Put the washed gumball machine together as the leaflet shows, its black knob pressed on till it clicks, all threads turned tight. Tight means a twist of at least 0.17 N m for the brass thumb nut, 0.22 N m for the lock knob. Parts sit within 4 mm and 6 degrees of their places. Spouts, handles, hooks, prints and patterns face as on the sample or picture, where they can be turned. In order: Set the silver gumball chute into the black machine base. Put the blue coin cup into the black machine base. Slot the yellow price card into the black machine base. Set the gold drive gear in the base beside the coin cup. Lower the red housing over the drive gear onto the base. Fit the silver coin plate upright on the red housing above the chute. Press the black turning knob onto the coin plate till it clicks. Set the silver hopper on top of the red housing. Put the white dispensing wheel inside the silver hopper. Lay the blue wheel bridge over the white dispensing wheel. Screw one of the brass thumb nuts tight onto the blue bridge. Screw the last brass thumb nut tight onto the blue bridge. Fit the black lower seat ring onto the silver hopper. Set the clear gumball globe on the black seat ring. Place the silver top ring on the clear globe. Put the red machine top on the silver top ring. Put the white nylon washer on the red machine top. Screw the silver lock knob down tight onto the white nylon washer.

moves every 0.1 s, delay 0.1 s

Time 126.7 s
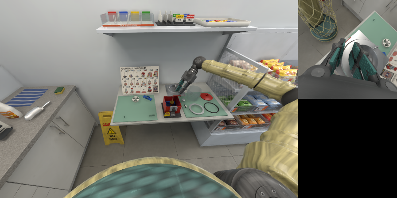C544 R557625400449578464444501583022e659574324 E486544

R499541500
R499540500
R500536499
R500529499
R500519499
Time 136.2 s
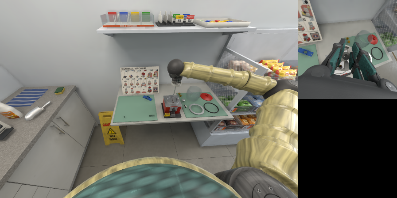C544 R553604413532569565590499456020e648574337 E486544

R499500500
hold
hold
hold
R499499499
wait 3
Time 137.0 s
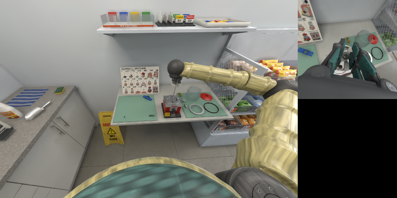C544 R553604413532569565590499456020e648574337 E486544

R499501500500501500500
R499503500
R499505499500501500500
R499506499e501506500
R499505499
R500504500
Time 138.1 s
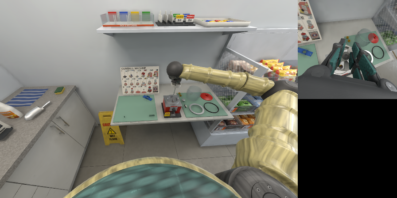C544 R552607413533569564589500455020e648575338 E486544

R500521499
R500532500
R499538500
R499542500
R499543499e501518499
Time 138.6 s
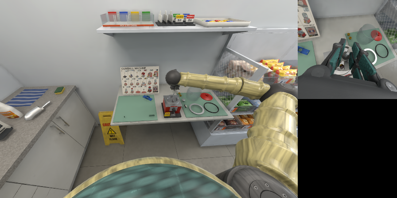C544 R552622413533569564589500455020e648579338 E486544

R499543499
R499542499
R499535499
R499528499
R499519499
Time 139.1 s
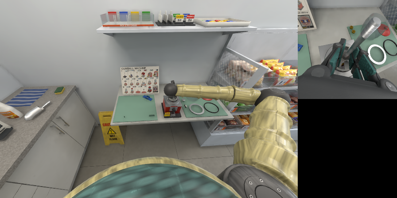C544 R552643413533569564589500455020e647587338 E486544

R499512499
R500508500
R500507500
hold
hold
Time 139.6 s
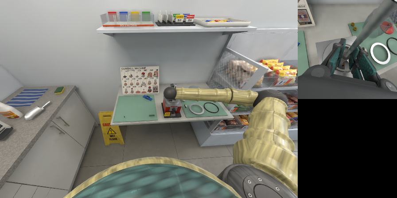C544 R552650413532569564589500455020e647589338 E486544

R499499499
hold
R499500500500500500510
hold
hold
hold
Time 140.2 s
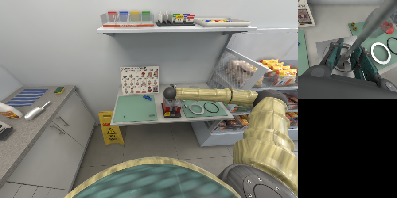C544 R552650413532569564589500455030e647589338 E486544

R499498498
R497492493
R493486487
R489480481
R486477479500500500520
R481483484e490501510
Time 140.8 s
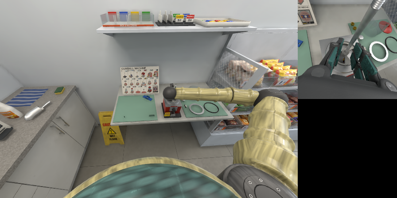C544 R550645408532569564589500455030e647587339 E486544

R476495493499501501500
R464508504497502501500
R454515514497503501500
R448520524497503501500
R449521532497502502500
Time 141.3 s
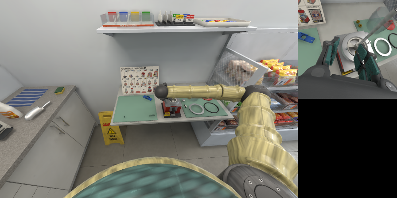C544 R534643406533572562588500453050e633590350 E486544

R455521540497502502500e451515529
R461522546497502502500e455515524
R462523548497501502500e456513521
R461523548498501502500e453512520
R461523544498502501500e452512518
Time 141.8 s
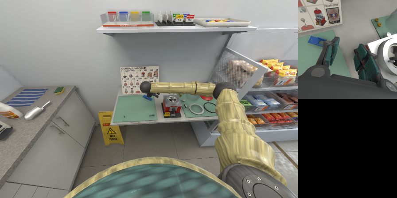C544 R510655428534576555586499449050e607597366 E486544

R463522540499502502500e453512515
R471518531499501502500e464510510
R480515521
R490512510
R497509504
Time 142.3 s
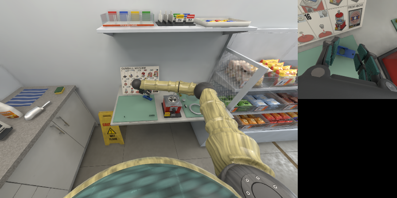C544 R493666446534579551584499446050e585602373 E486544

R501505501
hold
hold
hold
hold
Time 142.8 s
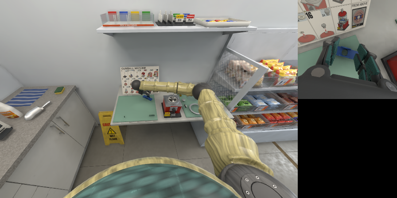C544 R493669447533579552585499447050e584603373 E486544

hold
R500500500
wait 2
R501509499500501500500
R501519498
R500525498
R500523500
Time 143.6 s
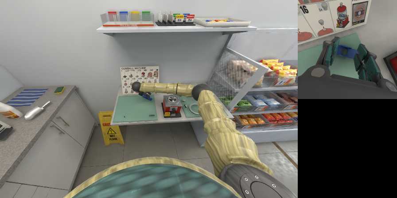C544 R493674447534579551584499446050e584605373 E486544

R500518500
R500511499
R500505499
hold
hold
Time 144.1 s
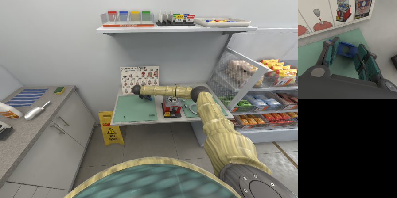C544 R493681447534579552584499446050e583609372 E486544

R499499500500500500478
hold
hold
hold
hold
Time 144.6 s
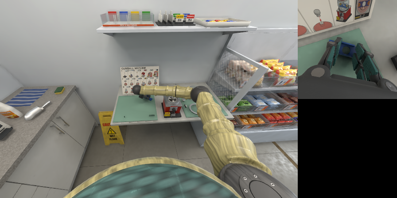C544 R493681447534579551584499446039e583609372 E486544

hold
R500489499
R501478499
R506468496500499500500e513488499
R512463492499497501500
R521455487499495501500
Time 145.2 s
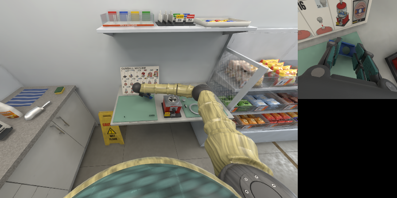C544 R494673446533579552584500446039e586605372 E486544

R528450484499494501500
R532448482499492502500
R533446484499491501500e550475482
R533445486499489500500
R533445488498488500500
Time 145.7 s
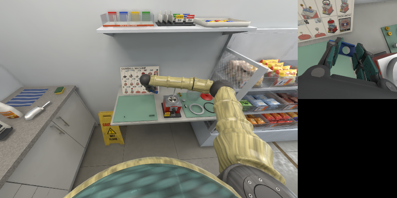C544 R508647438524580555591502458039e608592366 E486544

R533445490499486499500
R534446490499484499500
R537450483500485499500e546481467
R540455475500486499500e548486461
R542464467501487499500e550489455
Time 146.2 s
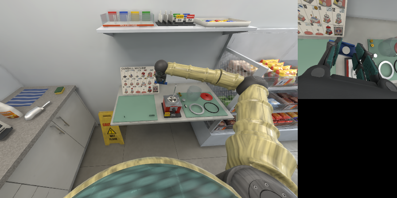C544 R527619432510581558599500483039e633579352 E486544

R541470463501488499500e548491452
R538477462501490500500e545495450
R533483465501492500500e537497454
R524492473500495500500
R515499482500497500500
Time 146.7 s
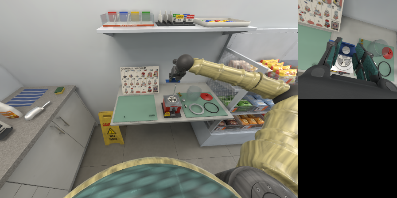C544 R548604413499579562600499503039e657575327 E486544

R507506491
R501508497
R500506500
hold
hold
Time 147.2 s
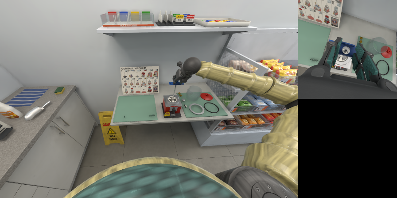C544 R552606408497579562600499506039e662575320 E486544

hold
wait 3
R498499500
hold
hold
hold
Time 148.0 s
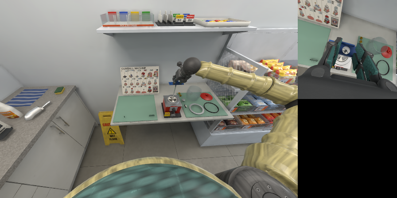C544 R552606409497579561600499506039e661575321 E486544

R500509499499500500500
R500520500499501500500
R499534501
R499544500
R499549499
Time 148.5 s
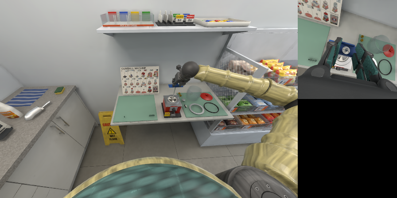C544 R552614409497579561600499505039e661577321 E486544

R500548499e502515497
R499542499
R499534499
R499522499
R500512499
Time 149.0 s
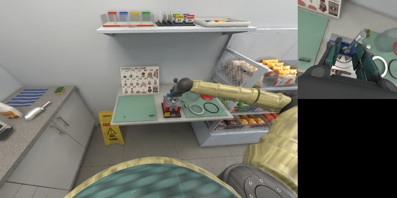C544 R552638409497579561600500505039e661584320 E486544

R500505499
hold
hold
R499502500
R499505499499500500500
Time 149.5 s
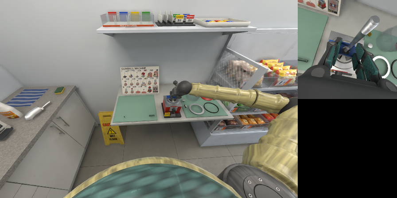C544 R552642409497579561600500505039e661584320 E486544

R500507499
R500507500
R499508500
R499508499
R499507499
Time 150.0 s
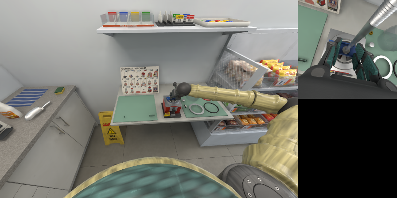C544 R552646409497580560600500505039e661585321 E486544

R500505500
hold
hold
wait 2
R499501499500500500510
hold
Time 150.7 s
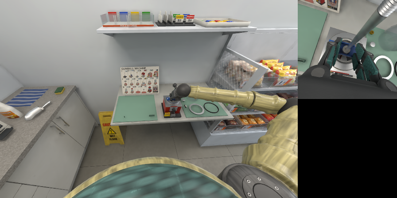C544 R552648409497580560600500505039e661586321 E486544

R499500500
hold
R499495497
R500488491
R500480485
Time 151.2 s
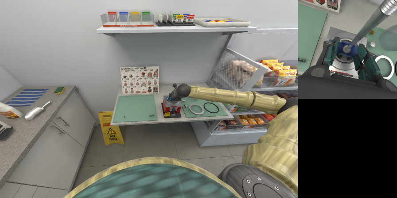C544 R552647408497580560600500505049e661586321 E486544

R500473480
R502474478499501500488
R506478480498502502500
R516488488494505504500
R530498500489508506500
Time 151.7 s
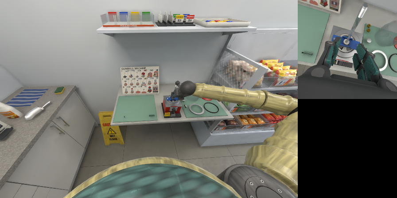C544 R554636398497580559600501504037e665582315 E486544

R540507517484510506500
R542512534481508505500e500502499
R537516545480505504500
R530522549480504503500
R524526551480503501500
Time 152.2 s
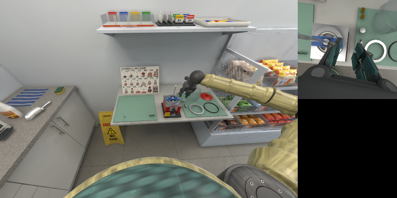C544 R572639410496594534599509488037e667581312 E486544

R519531550479502500500
R515533549479502500500
R512534548479501500500e455515554
R510533545480501500500e451518552
R508532541482501500500
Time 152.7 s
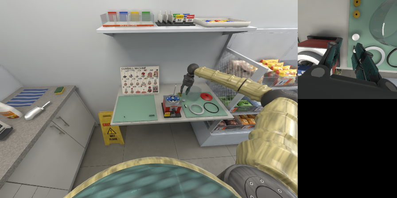C544 R583655437494600495598505482037e649585336 E486544

R506529537485500499500
R504525529488500499500
R503522522491500499500
R502517512495500499500
R500512505
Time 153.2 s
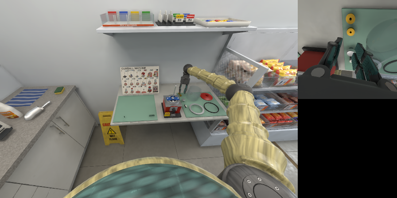C544 R586670454492594468598502480037e622593358 E486544

R500506500500499498500
hold
hold
hold
hold
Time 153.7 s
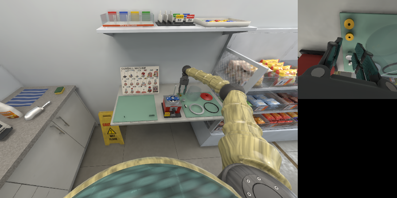C544 R586673456493594466598500481037e618595360 E486544

hold
R500499499
hold
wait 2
R499507499
R498515498
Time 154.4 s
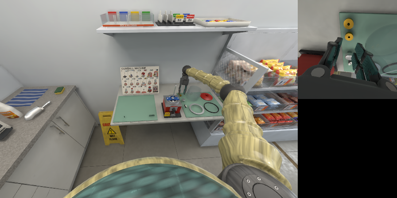C544 R587673456494594466598500481037e619595360 E486544

R498519498
R499518499
R500514499
R500509499
hold
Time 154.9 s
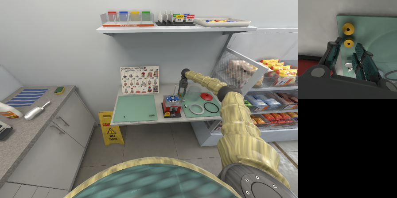C544 R586682455494594466598500481037e617599360 E486544

R499500499
R499499499500500500483
hold
hold
hold
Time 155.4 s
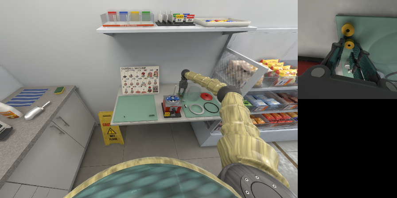C544 R586683455494594466598500481023e617599361 E486544

hold
R499499500500500500496
hold
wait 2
R500490499501501500500
R499482497501502500500
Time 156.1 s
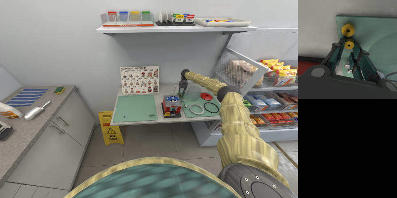C544 R586683455493594466598500481023e617599361 E486544

R496477492501508499500
R492477485502515498500
R488473478503522498500e537492475
R485468473503528499500e540490472
R483464471503530500500
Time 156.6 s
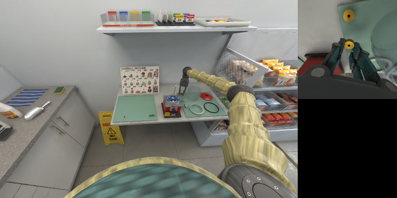C544 R583672449490595472592498461023e629594353 E486544

R480461470502531501500
R476459469502531503500
R474458468501531504500
R474463464500531504500
R475469460498531504500e526493470
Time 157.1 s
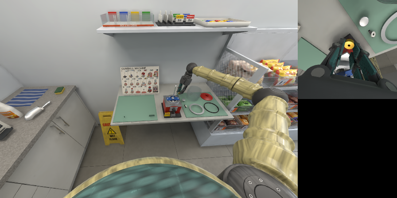C544 R573652434476596487557503418023e648586338 E486544

R478477459497529504500
R481484462496525504500
R485490471497518504500
R490497480497512503500
R495504490498506501500
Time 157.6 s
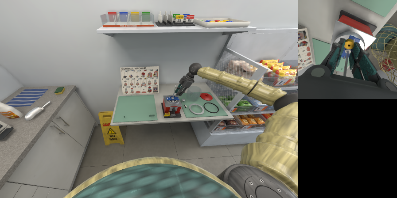C544 R562641415467594498512502401023e659583324 E486544

R498507496499502500500
R499505499
hold
hold
hold
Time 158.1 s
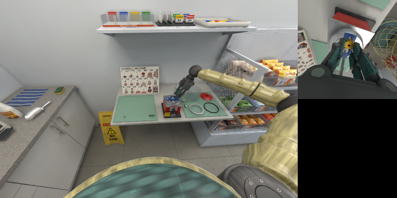C544 R561644412466594498507500400023e660583322 E486544

R499499500
hold
R498499500
hold
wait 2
R499504500
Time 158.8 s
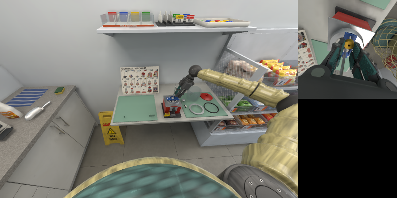C544 R561643412466594498507500400023e660583322 E486544

R499508500501500500500
R499509500
R499508499
hold
hold
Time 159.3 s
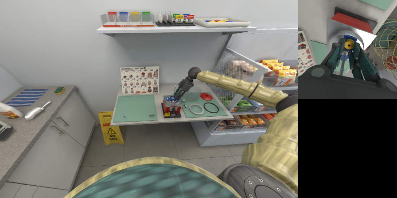C544 R561647412466594498507501400023e660584322 E486544

R499499500
hold
R499499500500500500510
R498498499500500500503
R498498498
R505501497499500500500
R515504497
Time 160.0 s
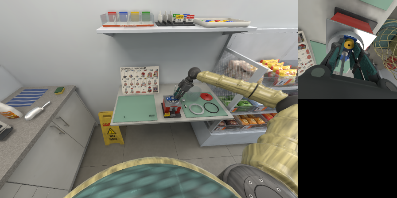C544 R561647411466594498507501400026e660584322 E486544

R522508499
R524510499
R516506504
R504503506
R489497505e495503508
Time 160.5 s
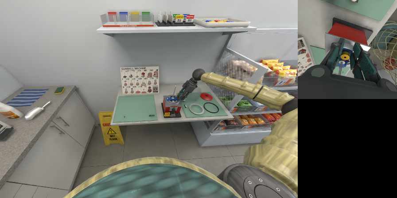C544 R570651413465594498507500400026e662583318 E486544

R478492502e492504512
R472489501
R474489500501501500500
R483493496
R495497493
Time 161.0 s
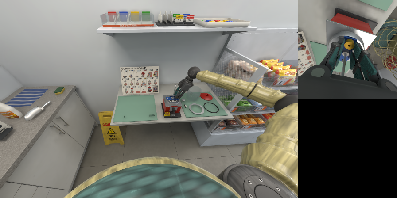C544 R560647413466594497506500400026e659584324 E486544

R509503494
R520507497
R525510499
R524509500
R515506504
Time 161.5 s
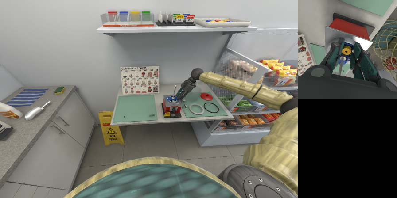C544 R567649412466594499506501400026e662583319 E486544

R503502507
R490497505
R479492502
R472489501
R473489500e491502513
